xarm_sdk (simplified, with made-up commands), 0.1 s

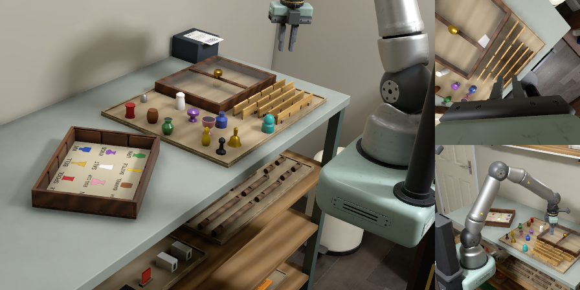R 463 -238 194, -1 0 -100, -74 -67 0, 18. Camera -344 1392 834, 46 -75 -47, -83 -56 8
arm.set_servo_cartesian([463.1, -237.9, 193.8, 179.9, 0.3, -47.8])
arm.set_gripper_position(141)

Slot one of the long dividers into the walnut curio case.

arm.set_servo_cartesian([475.9, -236.1, 170.8, 180.1, -0.1, -56.8])
